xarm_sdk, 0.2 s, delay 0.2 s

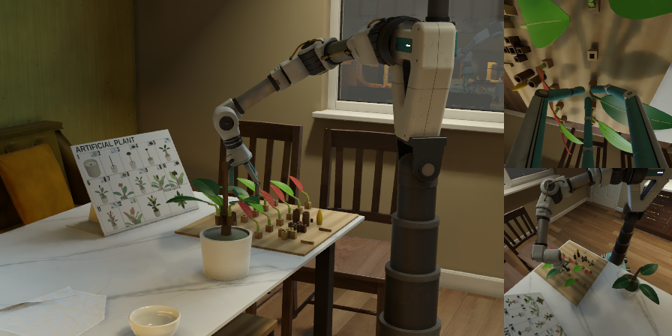R 347 -568 64, -34 -7 -94, 42 -91 -8, 16, tips 0 -14 199, 13 7 200, -12 7 199. Base. Camera 656 1736 698, -13 -97 -22, -99 13 1
arm.set_servo_cartesian([347.0, -568.2, 63.8, -175.1, 19.9, 26.3])
arm.set_gripper_position(78)
arm.move_thumb(0.0, -14.3, 199.2)
arm.move_index(12.8, 7.0, 199.6)
arm.move_middle(-12.3, 7.2, 199.2)
base.move(0.0, 0.0, 0.0)

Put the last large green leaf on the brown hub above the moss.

arm.set_servo_cartesian([346.6, -574.9, 48.4, -175.3, 19.5, 26.3])
arm.move_thumb(0.0, -13.6, 199.2)
arm.move_index(13.0, 6.9, 199.5)
arm.move_middle(-12.4, 7.2, 199.1)
base.move(0.0, 0.1, 0.0)
